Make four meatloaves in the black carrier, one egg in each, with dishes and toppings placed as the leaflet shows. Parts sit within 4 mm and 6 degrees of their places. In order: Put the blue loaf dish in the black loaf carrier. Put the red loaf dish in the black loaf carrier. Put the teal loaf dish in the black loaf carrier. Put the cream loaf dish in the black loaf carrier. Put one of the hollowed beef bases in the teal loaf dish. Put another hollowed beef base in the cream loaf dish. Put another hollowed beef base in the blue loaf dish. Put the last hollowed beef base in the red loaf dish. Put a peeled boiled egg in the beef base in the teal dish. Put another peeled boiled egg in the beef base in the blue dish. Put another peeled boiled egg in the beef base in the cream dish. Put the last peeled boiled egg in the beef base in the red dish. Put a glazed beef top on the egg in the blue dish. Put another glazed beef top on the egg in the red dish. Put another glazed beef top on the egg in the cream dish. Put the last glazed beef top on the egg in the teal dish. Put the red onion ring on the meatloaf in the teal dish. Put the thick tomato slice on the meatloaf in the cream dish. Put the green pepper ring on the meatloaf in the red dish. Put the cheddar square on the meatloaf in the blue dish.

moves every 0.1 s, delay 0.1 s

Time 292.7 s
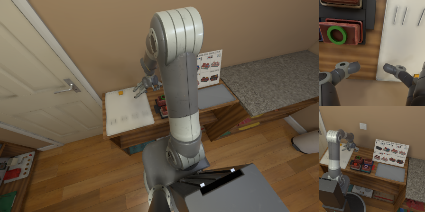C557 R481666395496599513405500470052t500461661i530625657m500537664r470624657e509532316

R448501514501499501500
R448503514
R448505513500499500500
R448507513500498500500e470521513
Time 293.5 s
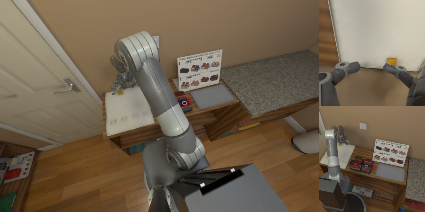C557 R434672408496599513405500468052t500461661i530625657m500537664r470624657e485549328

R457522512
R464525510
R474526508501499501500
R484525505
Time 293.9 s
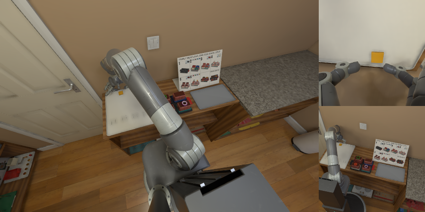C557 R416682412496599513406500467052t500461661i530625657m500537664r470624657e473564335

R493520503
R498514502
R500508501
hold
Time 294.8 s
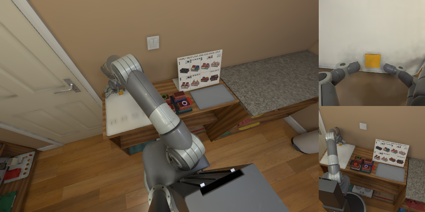C557 R413690414495599514406500466052t500461661i530625657m500537664r470624657e469572338

R501510500t500501498i500500499m500498498r500501500
R500511500t500501500i500499500m500498500r500499501
R500508500t500500499i500502499m500500499r500501500
R500504500t500501501i500500501m500498499r500498502
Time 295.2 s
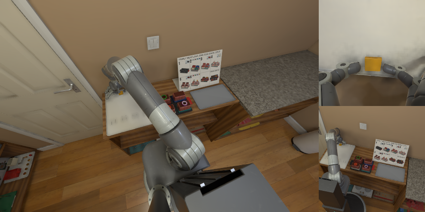C557 R413694414495599513406500466048t500463659i530623657m500534662r470625657e469574339

Rt500500499i500501500m500501499r500501499
R500501500
hold
hold
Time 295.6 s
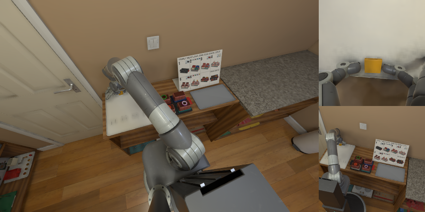C557 R413695414495599514406500466047t500463659i530625657m500534661r470624657e469575339

Rt500503500m500497500
Rt500504500m500496500
hold
Rm500495500
Rt500506500m500495500
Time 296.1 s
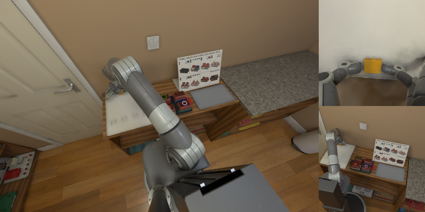C557 R413695414495599514406500466042t500466658i530624658m500531660r470625656e469575339

Rt500506500m500495500
Rm500495500
Rt500500499m500497499r500499501
Rt500501498i500497502m500494497r500494505
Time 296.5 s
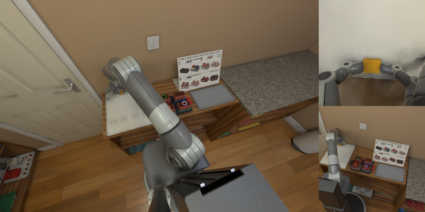C557 R413695414495599514406500466034t500470659i530624658m500528661r470625656e469575339

Ri500493506r500493506
R500499500t500503499i500491507m500494498r500493506
R501496500t500503499i500492507r500492506
R502493500i500493505r500492506
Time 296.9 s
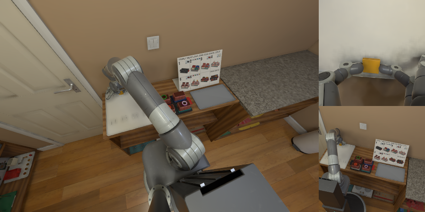C557 R412695414494599513406499466033t500469658i530618663m500525659r470618662e469575339

R502486500t500504499i500495503r500492506
R501478500r500492505
R505471499500504499500i500494504r500492505
R512468498499508500500t500504498i500492505
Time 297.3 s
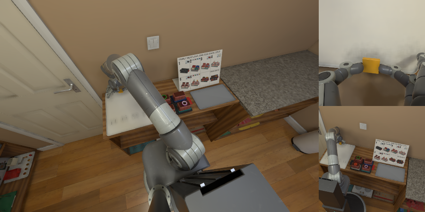C557 R413687413495599514406500467032t500470658i530611668m500525660r470608669e470571337

R519470496500512500500r500494503
R525475494500517499500
R526480491499518500500e505478483
R527484490499518500500i500497501r500498501e505480483
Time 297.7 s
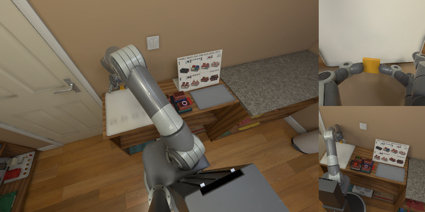C557 R422675411498599514401500488032t500470658i530604672m500525660r470601673e474560332

R528487489500518499500
R528489488500518499500
R529490487499517499500
R529491486499517500500
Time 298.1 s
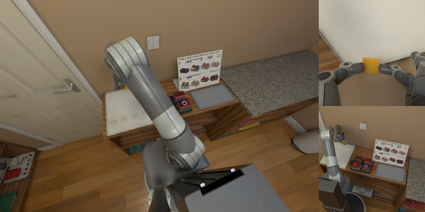C557 R435669406502599514401499516032t500470658i530601673m500525660r470600674e477551324

R529492485500518500500
R530493485500518499500
R530494484499518499500
R530495484499518499500
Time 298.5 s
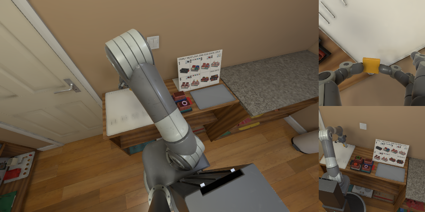C557 R448666399505599513409499542032t500470658i530601673m500525660r470600674e481544317

R530495485499517499500
R529495485499517500500
R529495486500518500500
R529496487500518499500
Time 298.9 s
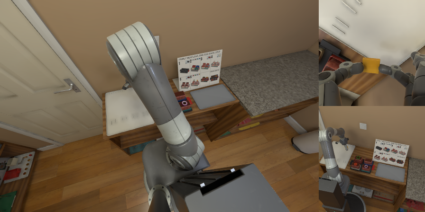C557 R462664392508599511425499566032t500470658i530601673m500525660r470600674e486538311

R528497487499517499500
R528497489499517499500
R528497491499518499500
R527497492500518500500
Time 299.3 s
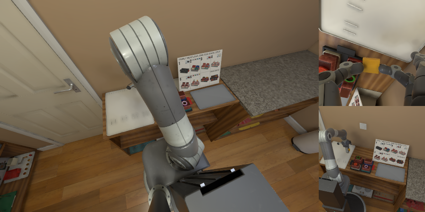C557 R474662387511599508445500584032t500470658i530601673m500525660r470600674e490534307

R526498493500517500500
R526498495499517500500
R525499497499518499500
R525499499500518499500
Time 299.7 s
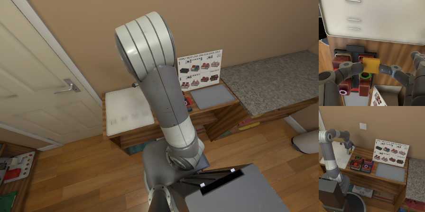C557 R486661384513599504470500596032t500470658i530601673m500525660r470600674e494532305

R524499500500517500500
R523499502500517500500
R523500504500518499500e496503505
R522501505500518499500e495504507
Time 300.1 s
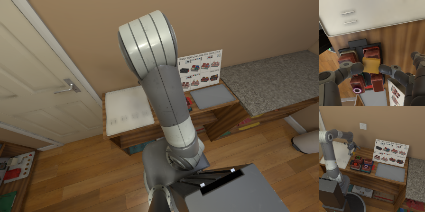C557 R497661384514599501498500600032t500470658i530601673m500525660r470600674e495532306

R521500506500517500500e498504509
R522500508500517500500e499505510
R522501508500518500500e498506511
R521502508500518500500
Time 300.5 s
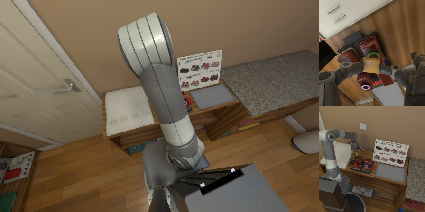C557 R507661387514599497525500597032t500470658i530601673m500525660r470600674e493534309

R521502509500517500500
R521502510500517500500
R521502510500517500500
R520503510500518500500
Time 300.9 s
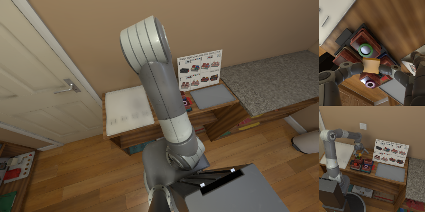C557 R516662391512599493551500586032t500470658i530601673m500525660r470600674e493537315

R521504509501518500500
R521504508501517500500
R522504507500517500500
R522505507500518500500
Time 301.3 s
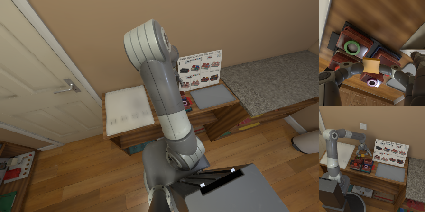C557 R525664395510599490572500569032t500470658i530601673m500525660r470600674e493541322

R522507505500518500500
R523508503500517500500
R522509502501516500500
R520510501501514500500
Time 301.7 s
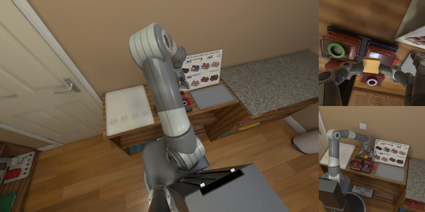C557 R535667397506599487589500546032t500470658i530601673m500525660r470600674e494545329

R517510500500512500500
R514511499500510500500
R509512499501506500500
R505512499501503500500
